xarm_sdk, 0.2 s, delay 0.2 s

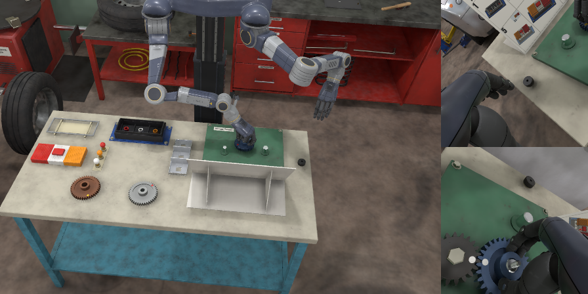R 292 220 55, 0 -1 -100, 28 96 -1, 35, tips 15 21 125, 25 70 125, 7 71 126, -10 43 56, -22 41 51. L 183 550 203, 0 0 -100, -94 34 0, 96, tips 15 12 123, 21 -106 124, 4 -106 125, -13 -107 122, -28 -104 102. Base. Camera 1616 187 1416, -68 -4 -73, -10 99 4
right.set_servo_cartesian([292.3, 219.6, 55.5, -179.7, 0.1, 163.6])
right.set_gripper_position(306)
right.move_thumb(15.1, 20.9, 124.5)
right.move_index(24.7, 70.1, 125.5)
right.move_middle(6.7, 70.6, 125.6)
right.move_ring(-9.8, 43.1, 55.6)
right.move_little(-21.6, 41.4, 51.1)
left.set_servo_cartesian([182.6, 550.2, 203.1, -180.0, 0.0, -109.8])
left.set_gripper_position(850)
left.move_thumb(15.1, 12.0, 123.1)
left.move_index(21.1, -105.7, 124.2)
left.move_middle(4.0, -106.2, 125.3)
left.move_ring(-12.5, -106.9, 121.5)
left.move_little(-28.1, -104.4, 102.2)
base.move(0.0, 0.0, 0.0)

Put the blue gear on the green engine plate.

right.set_servo_cartesian([291.9, 218.7, 65.9, -179.7, 0.1, 163.6])
right.set_gripper_position(451)
right.move_thumb(15.1, 11.8, 124.4)
right.move_index(24.6, 78.1, 125.4)
right.move_middle(6.7, 78.6, 125.4)
right.move_ring(-9.8, 39.1, 58.6)
right.move_little(-20.6, 38.4, 54.1)
left.set_servo_cartesian([182.7, 550.6, 202.9, -180.0, -0.1, -109.8])
base.move(-0.1, 0.0, 0.0)
